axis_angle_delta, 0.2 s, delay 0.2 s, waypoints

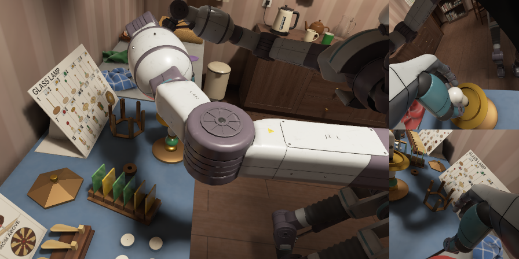R 775 -491 967, -4 3 -100, 71 70 0, 68, tips 21 15 153, 29 107 155, 5 101 154. L 660 -189 1005, 2 3 -100, 85 53 3, 45, tips 25 -25 153, 33 -91 155, 9 -90 155. Base. Camera 618 588 1481, -4 -79 -61, -99 -5 14

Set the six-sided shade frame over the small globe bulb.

right position: 0.0 0.0 0.0; rotation: 0.02 -1.00 -0.09 0.5; gripper: 4.3; thumb: 0.0 0.9 0.0; index: 0.0 -1.8 0.0; middle: 0.0 -1.0 0.0
left position: 0.0 0.1 0.1; rotation: 0.79 0.07 -0.61 0.4; gripper: 4.5; thumb: -0.3 0.0 0.0; index: 0.0 -0.1 0.0; middle: 0.0 0.0 0.0
base: 0.0 -0.1 0.0
